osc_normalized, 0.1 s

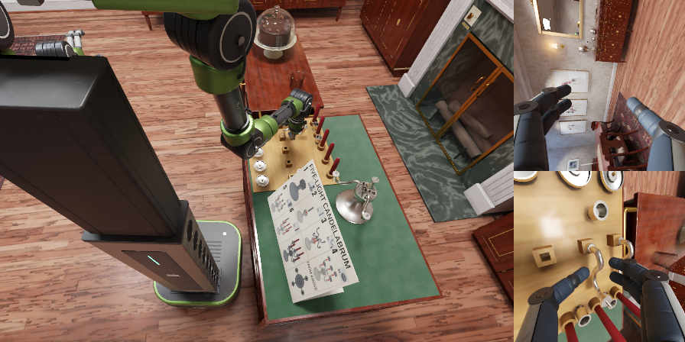R 455 -461 888, 52 8 -85, 84 12 53, 27, tips 0 -23 145, 12 22 146, -12 22 147. L 501 326 1233, 95 24 -18, -17 -4 -98, 80, tips 0 49 146, 12 -48 147, -12 -48 147. Base. Camera -368 -304 1817, 53 -1 -85, 2 -100 2

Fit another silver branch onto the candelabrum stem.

[0.022, 0.002, -0.029, -0.007, -0.010, 0.001, 0.57, 0.000, 0.000, 0.000, 0.000, 0.000, 0.000, 0.000, 0.000, 0.000, 0.000, 0.000, 0.000, 0.000, 0.000, 0.000, -0.27, 0.000, 0.000, 0.000, 0.000, 0.000, 0.000, 0.000, 0.000, 0.000, 0.000, 0.000, 0.000]
